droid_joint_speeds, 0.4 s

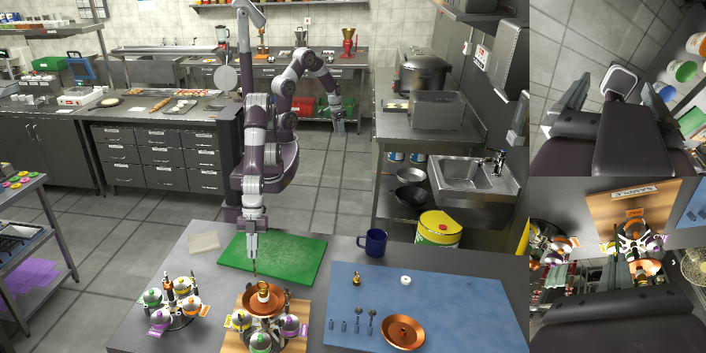R joints 84 6 39 97 1 13 -1, 108 -628 226, 5 -42 -91, 99 10 1, 5. L joints 46 -1 36 107 20 36 -42, 318 387 234, 19 -11 -98, 32 -93 16, 94. Torso joints 823. Base. Camera 404 -1511 1041, -23 84 -50, 97 24 -5

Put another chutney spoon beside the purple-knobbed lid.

[0.22, 0.13, 0.03, -0.32, -0.65, 0.21, 1.05, 1.00, 0.00, 0.00, 0.00, 0.00, 0.00, 0.00, 0.00, 0.00, 0.000, 0.000, 0.000, 0.000]
